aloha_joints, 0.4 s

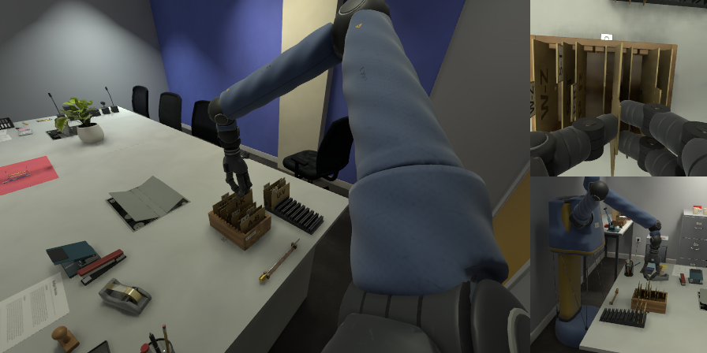R joints -44 136 24 102 -59 24 -50, 728 -510 964, -6 -6 -100, -99 -9 6, 0, tips 0 -10 175, 15 8 177, -15 8 177. Torso joints 650. Base. Head -44 31. Camera 121 -70 1489, 61 -60 -52, -70 -72 0
[-0.766, 2.368, 0.411, 1.785, -1.034, 0.419, -0.875, 0.00, 0.000, -0.010, 0.175, 0.015, 0.008, 0.177, -0.015, 0.008, 0.177, 0.650, 0.000, 0.000, 0.000, -0.773, 0.536]

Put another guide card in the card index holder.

[-0.774, 2.368, 0.410, 1.782, -1.030, 0.418, -0.876, 0.00, 0.000, 0.016, 0.161, 0.015, -0.012, 0.167, -0.015, -0.014, 0.167, 0.650, 0.000, 0.000, -0.001, -0.772, 0.536]
